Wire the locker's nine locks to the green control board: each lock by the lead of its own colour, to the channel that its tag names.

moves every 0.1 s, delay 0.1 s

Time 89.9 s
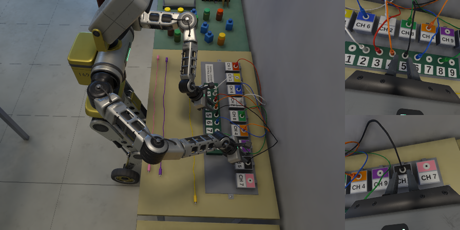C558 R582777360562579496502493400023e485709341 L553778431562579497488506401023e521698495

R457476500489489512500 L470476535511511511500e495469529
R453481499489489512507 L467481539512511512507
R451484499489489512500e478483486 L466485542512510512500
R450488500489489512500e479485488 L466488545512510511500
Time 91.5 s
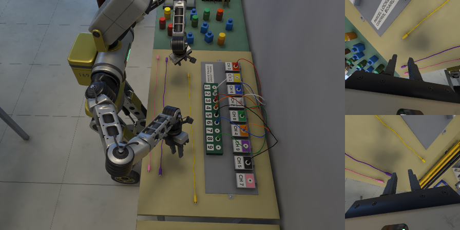C558 R507767361511592464575468442030e460695327 L518767497514593535421531448030e510683542

R485518501489489512500e523509510 L488518532511511511500e497521512
R484518503489489511500e523514511 L486518530512511511500e499519507
R482519504489489511500 L484518526512511510500e501521504
R480519505489489511500 L480519523511510510500
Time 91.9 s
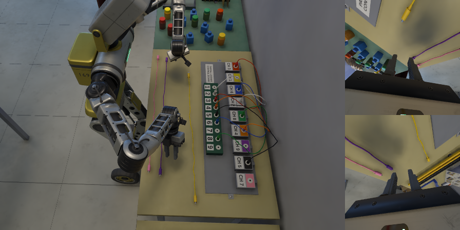C558 R500776361502585448590476463030e471698331 L513776513505586551408523470030e509694548

R479519506489489511500 L472520521511510511500
R475519505490489512500 L464519519511511511500
R467518502490490511500 L456517519511511511500
R460516499490490510500 L454515518510510510500
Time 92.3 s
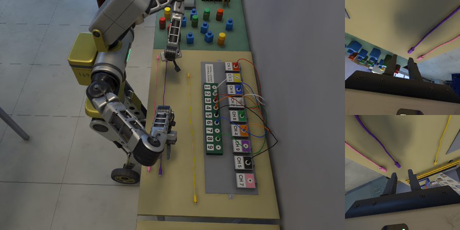C558 R491784364497576435598488482030e482705339 L501785523502576565401512489030e511702546

R464512497492492508500 L462512515508508507500
R474508496495495506500 L472508511506505505500
R487504498 L485503506503502503500
hold
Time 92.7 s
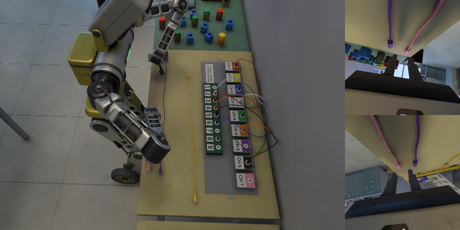C558 R477789363497568427600498494030e487714344 L486790530502568573400502501030e513713542

R500500500500500500500 L500500500
hold
R500500499500500500491 L500501500500500500491
R500502494 L499502505
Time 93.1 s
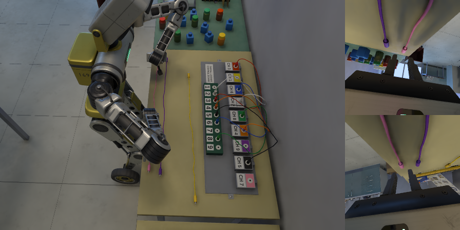C558 R475790363497567426600500495030e487714344 L483790531502567574400500502030e513713542

R499505489 L499505510
R499508488 L499508511500501500500
R500511490 L499511509e494507507
R500512493 L499512506e494510506
